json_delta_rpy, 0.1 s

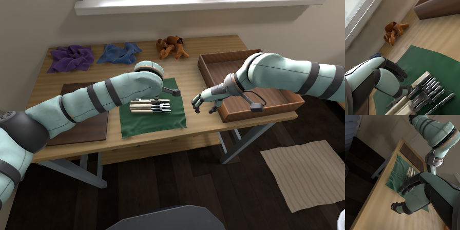R 462 -194 71, 1 3 -100, 26 96 3, 30, tips 12 18 105, 17 60 105, 4 61 105. L 585 -48 30, 0 -1 -100, -99 14 0, 20, tips 13 -23 104, 17 -55 105, 4 -55 105. Base. Camera 202 -17 488, 52 -14 -84, -18 -98 5

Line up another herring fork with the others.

{"left": {"position": {"x": -0.6, "y": -0.4, "z": -2.0}}}
